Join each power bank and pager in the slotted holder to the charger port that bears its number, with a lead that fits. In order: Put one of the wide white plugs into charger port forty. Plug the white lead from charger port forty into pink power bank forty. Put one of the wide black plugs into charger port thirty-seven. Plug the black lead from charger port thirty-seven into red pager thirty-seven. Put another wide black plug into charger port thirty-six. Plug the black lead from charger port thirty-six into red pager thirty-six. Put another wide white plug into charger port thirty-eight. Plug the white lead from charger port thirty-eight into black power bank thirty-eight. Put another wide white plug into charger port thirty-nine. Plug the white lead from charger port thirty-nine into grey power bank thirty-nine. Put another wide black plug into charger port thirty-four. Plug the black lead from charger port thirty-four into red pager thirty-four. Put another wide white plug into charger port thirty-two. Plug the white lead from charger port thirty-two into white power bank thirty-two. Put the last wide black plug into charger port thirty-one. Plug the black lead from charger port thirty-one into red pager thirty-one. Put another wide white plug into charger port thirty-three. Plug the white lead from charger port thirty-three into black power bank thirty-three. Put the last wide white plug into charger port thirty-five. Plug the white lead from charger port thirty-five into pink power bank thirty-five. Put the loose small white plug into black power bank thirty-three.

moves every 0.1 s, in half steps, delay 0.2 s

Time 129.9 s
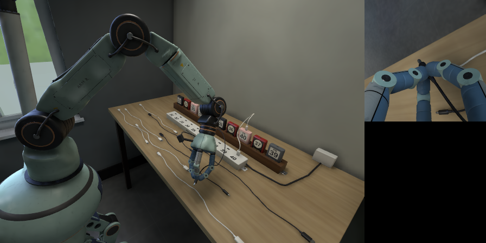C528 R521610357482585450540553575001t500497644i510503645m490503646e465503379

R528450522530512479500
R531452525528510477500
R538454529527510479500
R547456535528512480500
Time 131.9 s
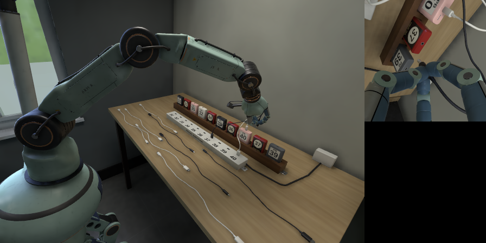C528 R588586409547582532565443551001t500497644i510503645m489503646e474512377

R527556521m520493487
R509522508
hold
R497500500501500499500
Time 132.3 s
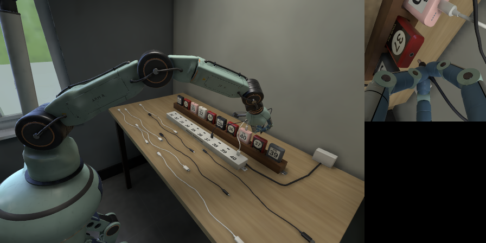C528 R597598416550580535564439547001t500497644i510503645m490503646e483527381

hold
hold
R500502500
hold
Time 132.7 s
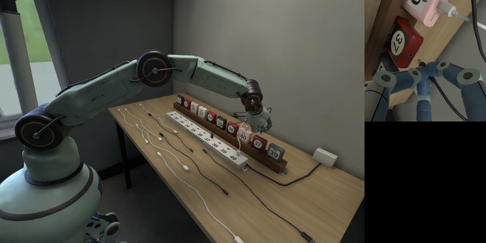C528 R597598416550579535563439547001t500497644i510503645m490503646e482526380

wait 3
R501508496
R506514491
R506514494
R503510497
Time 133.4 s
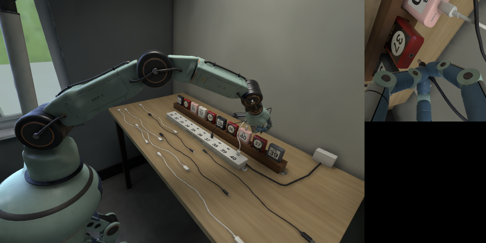C528 R597600415550579535564439547001t500497644i510503645m490503646e483528380

R500506500
Rt500507496i481494489
hold
hold
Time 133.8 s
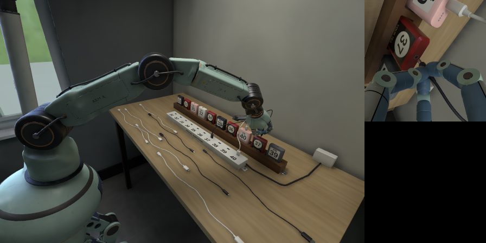C528 R598601415550579535564439547001t500497644i510503645m490503646e484528380

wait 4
R500502500i481493488
R500504500
R500506500
R500506500
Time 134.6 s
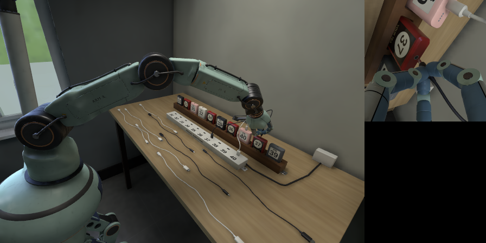C528 R598601415550579535564439547000t500497644i510503645m490503645e484528380

R499506499
R499504499
R500502500
hold
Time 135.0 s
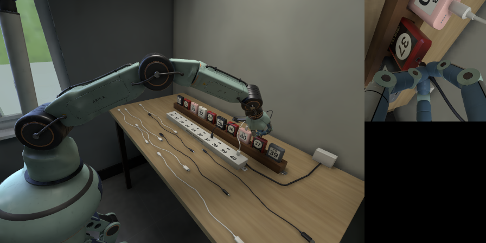C528 R598603414550579535563439547000t500497644i510503645m490503645e484529380

hold
hold
R500504500
R501506499m520494488
R500508500
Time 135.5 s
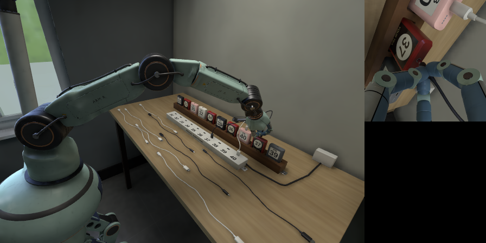C528 R598603415550579535563439547000t500497644i510503645m490503645e484529380

R500510500
R501510501
R501510501
R499510501m520493488
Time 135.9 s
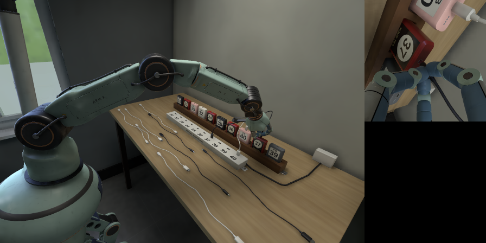C528 R598604414550579535563439547000t500497644i510504645m490504645e484529380

R499510501
R503510500t500506497
R504510499
R501510501
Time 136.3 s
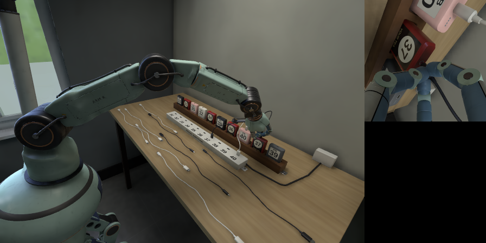C528 R597604414551579535563438547000t500497643i510504645m490504645e484529380

Rt500505497
R500510503
R501510501
hold
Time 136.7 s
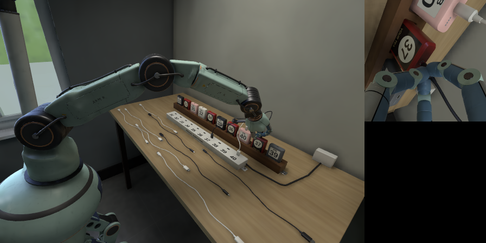C528 R598604414551579535563438547000t500498643i510504645m490504645e484529380

hold
R501512499
hold
R501512501
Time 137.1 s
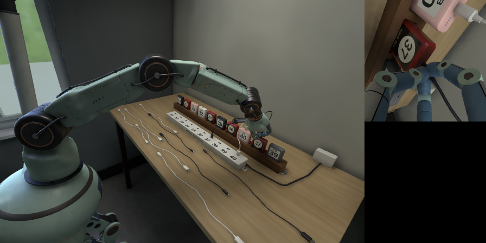C528 R598604414551579535563438547000t500498643i510504645m490504645e484530380

R500512503
hold
R501512501i480492488
hold
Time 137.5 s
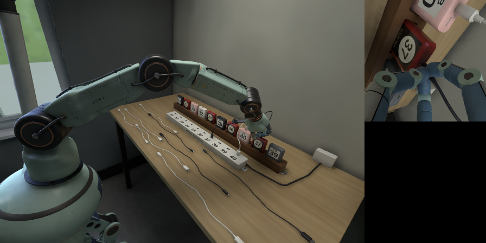C528 R598605414551579535563438547000t500498643i510504645m490504645e484529380

hold
R501506501t500503498i485494491m516495491
R501500501t500501499i495498497m506498497
R501500501t500499500i501501500m499500500
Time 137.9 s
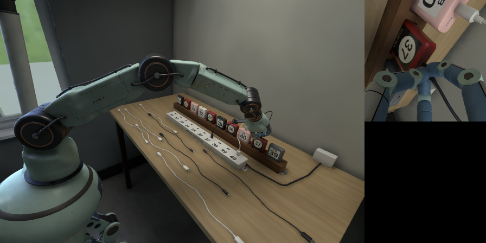C528 R598605414551579535563438547000t500498643i510504645m490504645e484529380

Rt500497500i502502500m498502500
Rt500495500i504502500m496502500
R500500500t500489501i505504500m496504500
R501494501t500490502i504504501m496504500
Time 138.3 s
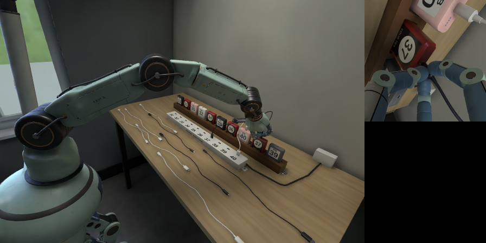C528 R598605414550579535564439547007t500494644i513506645m487506646e484529380

R501486501t500493502i500501501m499502500
R504482501t500497502i499500501m500500501
R504482501t500498501
hold
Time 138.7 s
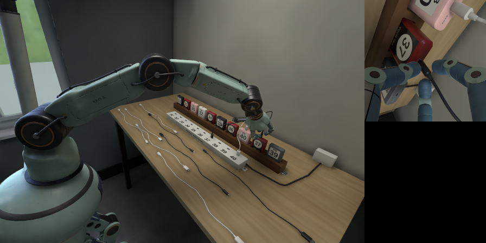C528 R598602415550579535564439547018t500484646i516509646m484509646e484529380

Rm501500500
hold
R500500500
Rt500504500i496498500m505498500
R500502503
R500504503t500504500i495498500m505497500
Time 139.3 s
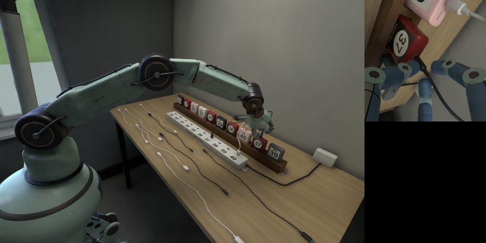C528 R598601415550579535564439547018t500483646i515508647m485508647e484529380

Rt500504501i495498500m505497500
Rt500504501i495497500m505497500
Rt500499500i495497500m505497500
Rt500499499i495497499m506496499
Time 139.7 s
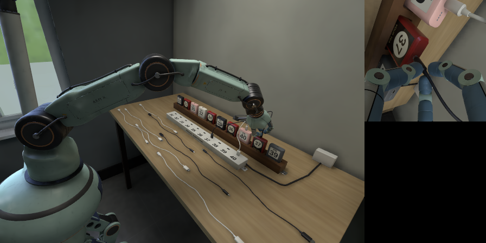C528 R598601415550579535564439547008t500488647i510506647m490506647e484529380

R499502501t500499499i494496499m507495498
R499504501i493496499m504498498
R499506499i496499499m504498498
R497508494t500506497i490495493m512494493
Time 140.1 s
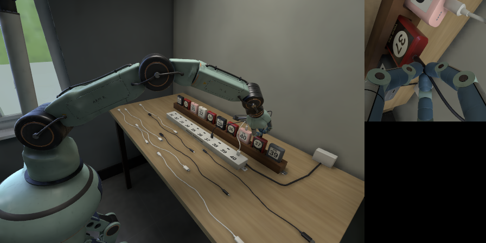C528 R598601415550579535563439547003t500488647i508503648m493504649e484529380

R497510494t500507497i490494493m513493493
R497512497t500505498i491495494m512493494
R499516499
R500518497
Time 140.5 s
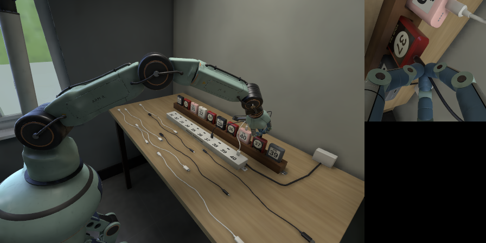C528 R598601415551579535563438547001t500490645i507503648m493504648e483528380

R500522497
R500526497
R500530497
R501528499
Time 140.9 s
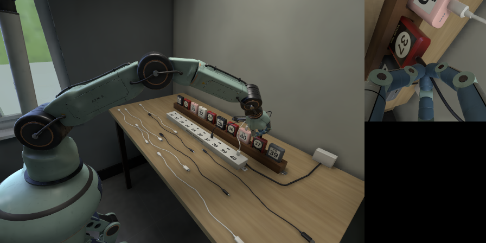C528 R598602414551578535563438547001t500492645i507505648m494505648e483528380

R499526501
hold
R500526503
R501524504
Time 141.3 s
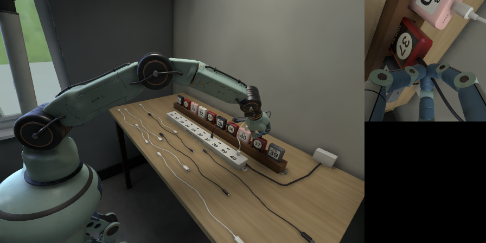C528 R597603414551578536563437546001t500493645i507506648m494506648e484528380

R500522503
R500516500
R500508500
R501500501
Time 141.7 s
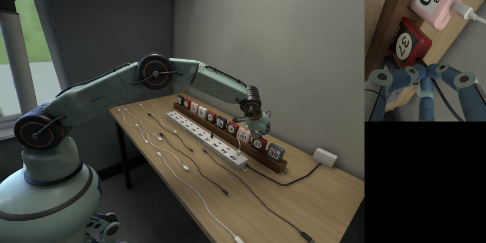C528 R597603414551578536563438547001t500493645i507506648m494506648e483528380

R503498503
R501496501
hold
hold
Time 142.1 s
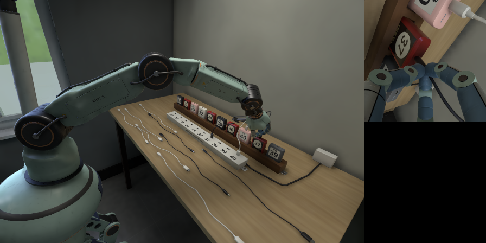C528 R598602414550579535564439547000t500491645i507503647m494503648e484528380

R500502500
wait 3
R500504500
hold
hold
Rm510495494
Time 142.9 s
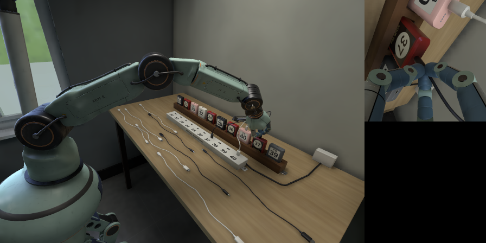C528 R598602414550579535563439547000t500490645i507503647m494503648e484528380

Rt500501499i494498496m506497495
Rt500498500i500502498m498501497
Rt500495501i505504499m493504498
Rt500495502i506504500m493504500
Rt500495501i506504500m494504500
R500500500t500498500i503502500m497502500
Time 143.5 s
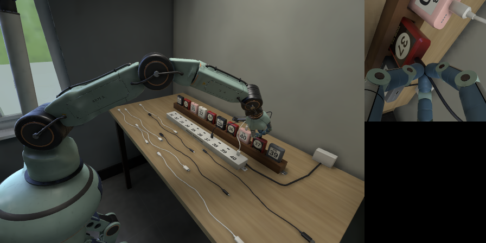C528 R598602414550579535564439547005t500488645i509505646m491504646e484528380

Rm500501500
Rt500501500
R499498499i499500500
R494492497
R490484493
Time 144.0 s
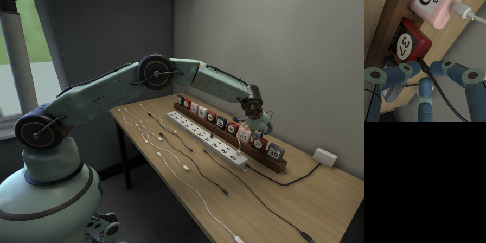C528 R598602414550579535564439547015t500485646i514508646m487508647e483528380

R486476489
R477464483
R470454479500502503500
R462438473502510513500
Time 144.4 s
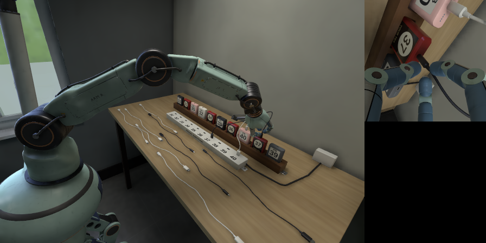C528 R595598413550579535563439547014t500485646i513508646m487508647e480522379

R455428469503518525500
R450426465503522531500
R449436461503524531500
R446450458503524531500
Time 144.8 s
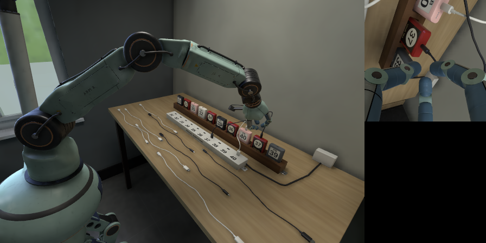C528 R586585407544584532574446540014t500485646i513508646m487508647e474512376

R442462457503524531500
R440472455504524532500
R439478454504524532500
R437488458504524532500
